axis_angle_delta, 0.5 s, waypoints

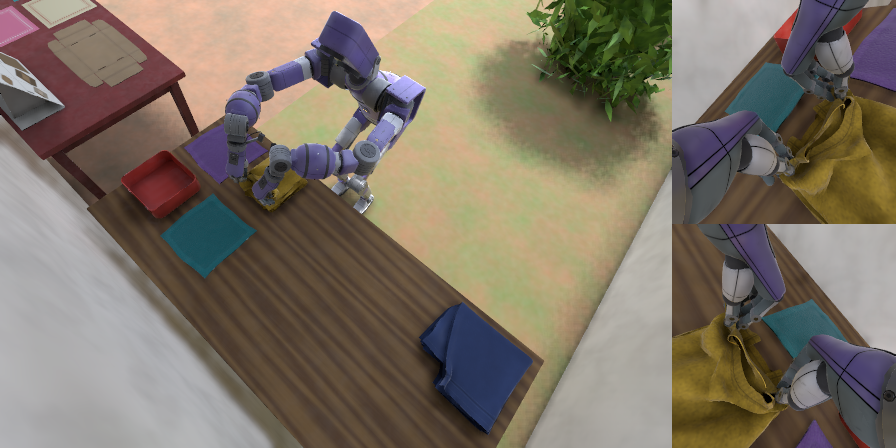R 678 -78 96, -22 -10 -97, 89 39 -24, 0, tips 14 44 124, 17 57 125, 4 54 125, -13 49 121. L 675 54 94, -22 9 -97, -90 36 24, 0, tips 18 -47 125, 25 -56 127, 3 -51 127, -13 -47 122. Base. Camera 1048 624 1196, -37 -25 -89, -66 75 6

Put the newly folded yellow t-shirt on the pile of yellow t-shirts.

right position: 0.5 -0.1 -0.6; rotation: -0.32 0.95 0.00 3.6; thumb: 0.6 3.2 -1.8; index: 0.2 -1.9 -0.8; middle: 0.1 -1.0 -0.5; ring: 0.0 0.0 0.0
left position: 0.6 0.0 -0.5; rotation: 0.43 0.90 0.01 3.7; thumb: 0.2 -3.5 -1.8; index: -0.6 2.4 -1.1; middle: 0.2 1.3 -0.7; ring: 0.0 0.0 0.0
base: 0.0 0.0 0.0
